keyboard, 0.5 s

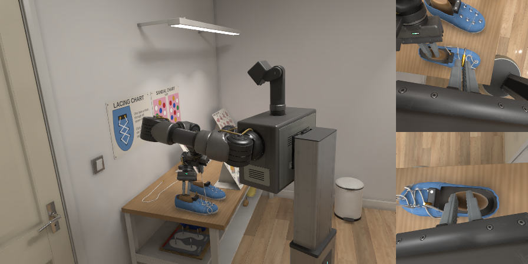R -125 754 1515, -11 82 -56, -98 0 20, 17. L -29 597 1453, 9 90 42, 89 11 -44, 5. Base. Camera 852, -2 25 97, 100 7 0

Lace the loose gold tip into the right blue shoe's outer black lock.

R> x1 L> a13 r81 s21 k1 l5 x5
